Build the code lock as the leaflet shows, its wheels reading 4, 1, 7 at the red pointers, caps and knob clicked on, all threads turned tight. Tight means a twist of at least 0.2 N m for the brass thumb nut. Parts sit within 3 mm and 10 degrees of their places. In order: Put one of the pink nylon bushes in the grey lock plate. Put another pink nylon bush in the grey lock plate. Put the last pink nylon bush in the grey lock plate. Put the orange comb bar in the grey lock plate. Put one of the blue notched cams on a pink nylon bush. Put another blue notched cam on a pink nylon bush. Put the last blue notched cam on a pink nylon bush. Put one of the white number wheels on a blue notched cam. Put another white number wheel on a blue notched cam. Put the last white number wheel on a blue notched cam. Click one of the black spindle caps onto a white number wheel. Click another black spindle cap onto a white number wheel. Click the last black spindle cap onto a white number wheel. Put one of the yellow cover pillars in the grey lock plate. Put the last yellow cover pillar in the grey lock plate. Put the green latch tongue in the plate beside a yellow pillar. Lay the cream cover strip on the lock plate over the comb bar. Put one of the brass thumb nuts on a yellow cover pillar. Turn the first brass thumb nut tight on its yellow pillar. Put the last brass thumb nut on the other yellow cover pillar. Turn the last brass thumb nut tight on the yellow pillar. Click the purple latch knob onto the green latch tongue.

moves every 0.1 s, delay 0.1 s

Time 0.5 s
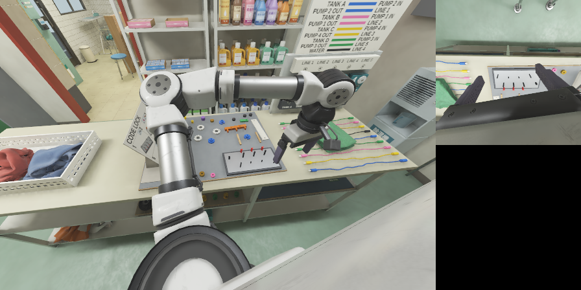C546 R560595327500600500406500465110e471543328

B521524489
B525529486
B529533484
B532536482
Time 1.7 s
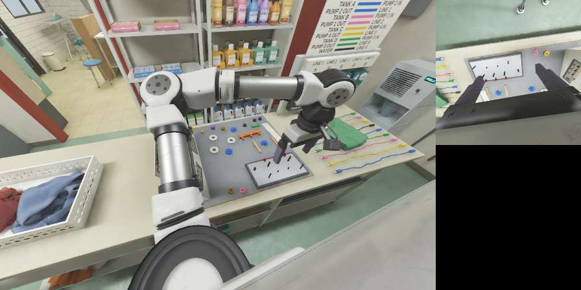C546 R561595327500600500406500465110e472543327

B526530485
B522525487
B517520490
B512514493
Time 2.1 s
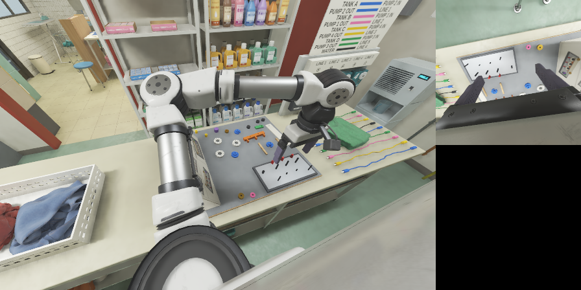C546 R561595327500600500406500465110e472543328

B507508496
hold
hold
hold
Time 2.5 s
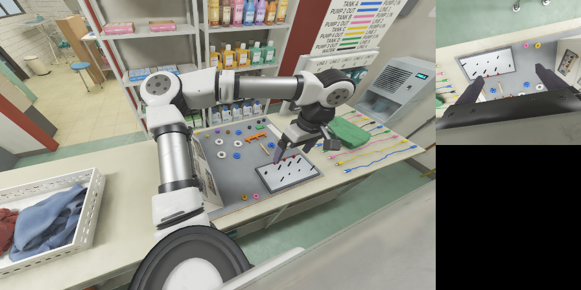C546 R561595327500600500406500465110e471543329

hold
hold
R492510502495501505460
R484520504489502510460
R478529506484502514460
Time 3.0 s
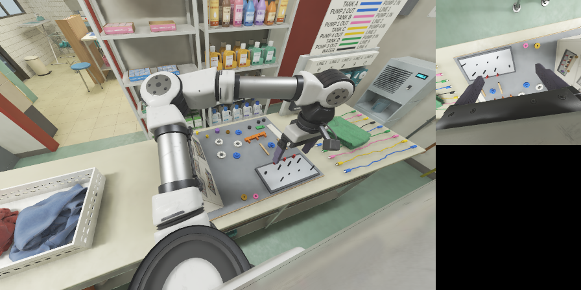C546 R559596327498600498406497466110e471544329

R476534504483500516460
R478541495488494513460
R482545487495489507460
R486547483505487499471
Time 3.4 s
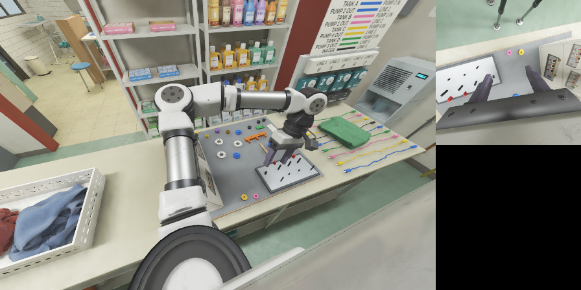C546 R550611328478595476410471467064e473552333

R488548482513488493500
R487547483516492489500
R487545485516497487500
R489539489512501489500
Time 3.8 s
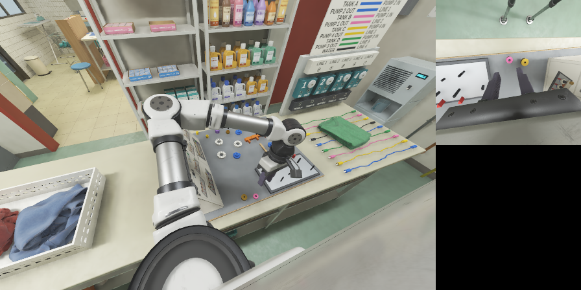C546 R544631321488598487415483450035e463558331

R492530492508502492500
R496517496504502496500
hold
hold
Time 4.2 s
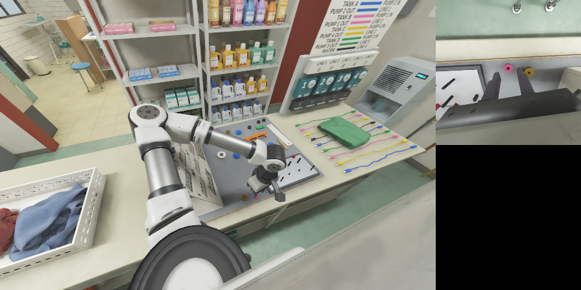C546 R541644318500600500413500450035e454562329

hold
R500510501
R499520502
R500523501
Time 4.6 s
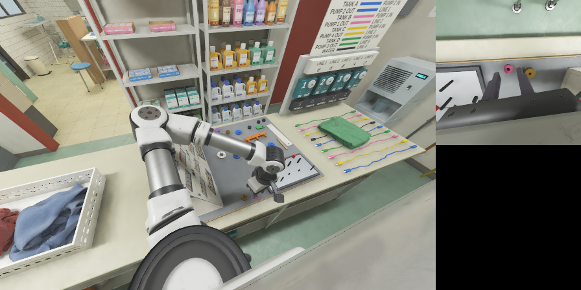C546 R541647318500600500413500451035e455563329

R500518501
R500510500
hold
hold
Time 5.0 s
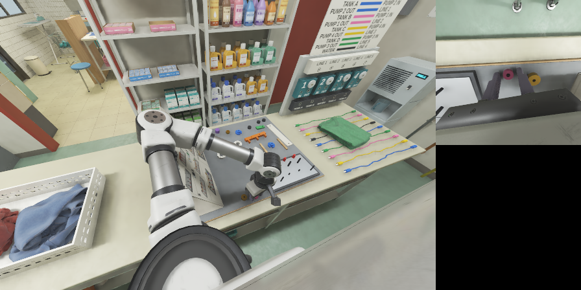C546 R541654318500600500413500450035e456567330

R500499500500500500477
hold
R500500500
hold
hold
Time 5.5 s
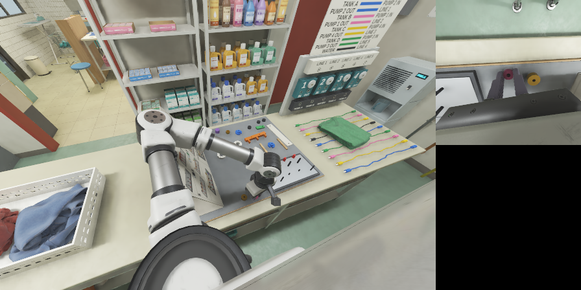C546 R541653318500600500413500451021e456567330

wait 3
R500484500
R503468502
R513462510
R525467519
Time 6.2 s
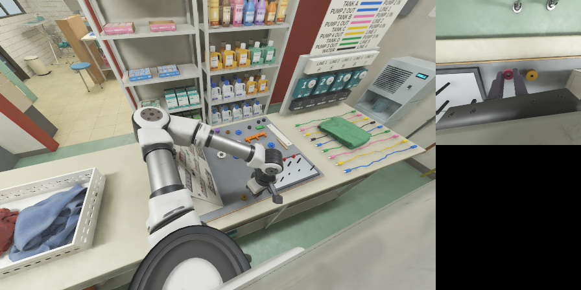C546 R541647318500600500413500451021e455563329

R536476526
R542485530
R545493531
R545497532
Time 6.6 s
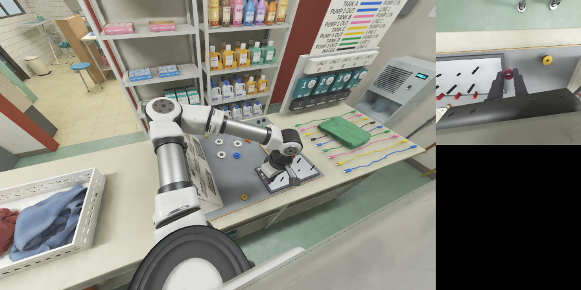C546 R555636328500600499413499450021e467560333

R545499533
R545500533
R545501532
R545501532
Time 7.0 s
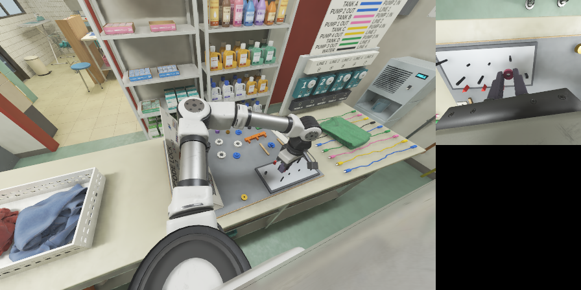C546 R574635341500600499413499451021e486563337

R545501533
R544502532
R537504528
R529505522
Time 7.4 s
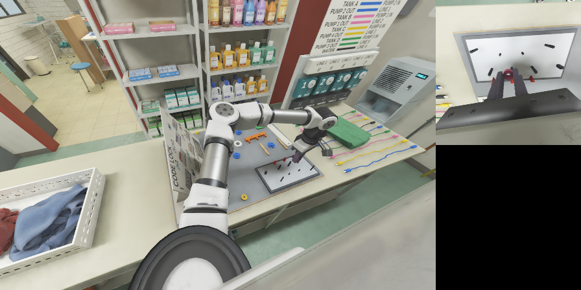C546 R593635354500600498413499450021e506567337

R516504513
hold
hold
hold
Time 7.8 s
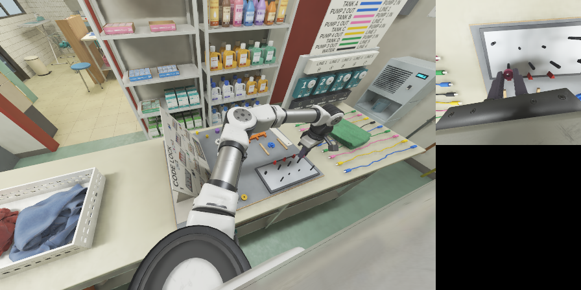C546 R601637360500600499413499451021e515569335

R500506500501499500500
R500511500
R500511499
R500509500
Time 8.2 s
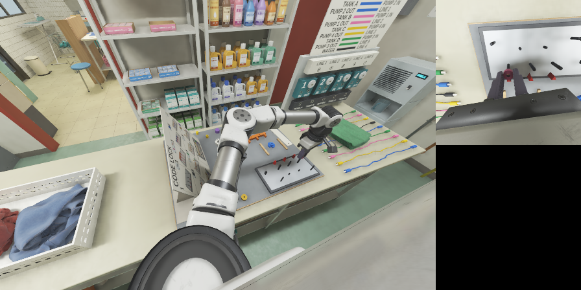C546 R601639360500600500414500450021e515570335

R500510500
R500514500
R500517500
R500517500
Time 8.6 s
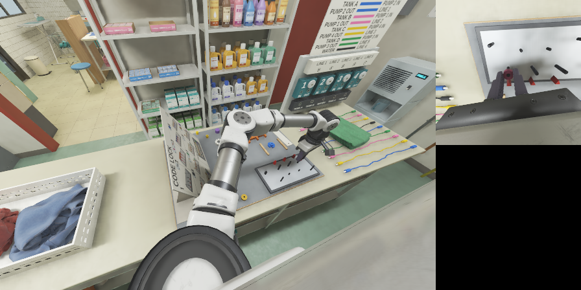C546 R601644360500600500414500450021e515572335

R500514500
R500511500
hold
R500502500
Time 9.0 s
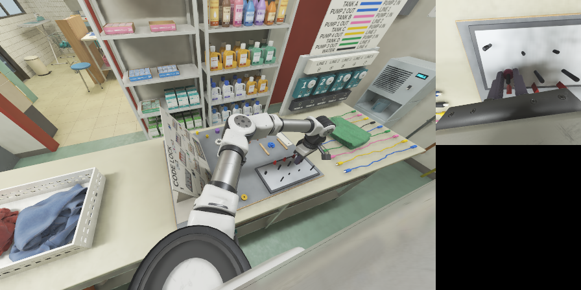C546 R601650360500600500414500450021e516576335

hold
hold
R500502500500500500515
hold
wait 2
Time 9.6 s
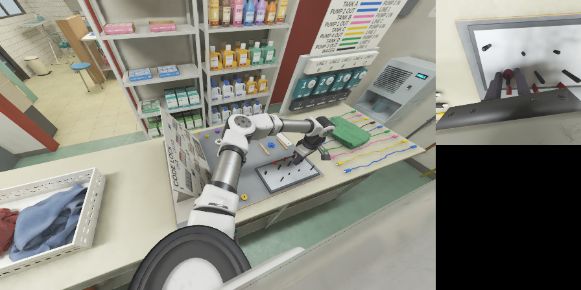C546 R601650360500600500414500450034e516576335

hold
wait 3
R500483500
R497467501500499500500
R485461506500492499500
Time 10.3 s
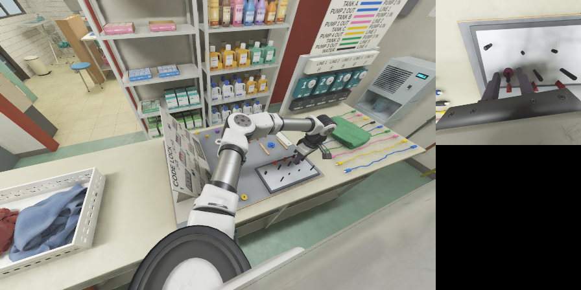C546 R601645360500600500414500450036e516575335

R471467512500484499500
R461477517500478499500
R456485518500475498500
R454490519500474498500
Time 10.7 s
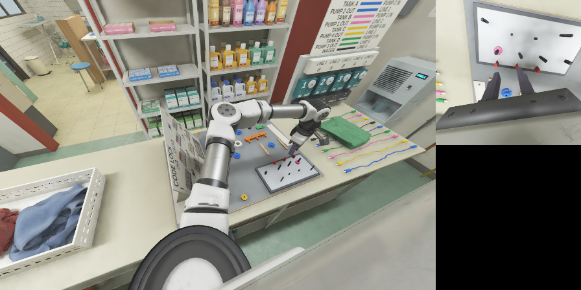C546 R588633365502600501429502430036e505566337

R454491519500474498500
R455491518499474498500
R455491519499475498500
R454491519499475498500
